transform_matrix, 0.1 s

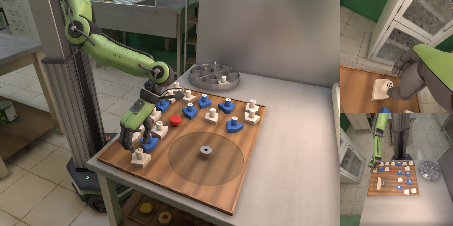R 357 -561 86, -3 -2 -100, -68 -73 4, 33, tips 15 23 125, 24 71 125, 7 71 125, -10 40 66. Base. Camera 507 -1101 568, -8 83 -56, 100 9 -1
matrix: 0.732 -0.681 -0.027 0.357 -0.681 -0.732 -0.025 -0.561 -0.003 0.036 -0.999 0.086; gripper: 0.033; thumb: 0.015 0.023 0.125; index: 0.024 0.071 0.125; middle: 0.007 0.071 0.125; ring: -0.010 0.040 0.066
base: 0.000 0.000 0.000

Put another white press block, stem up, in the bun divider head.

matrix: 0.732 -0.681 -0.008 0.358 -0.681 -0.732 -0.005 -0.561 -0.002 0.009 -1.000 0.065; thumb: 0.015 0.022 0.124
base: 0.000 0.000 -0.001
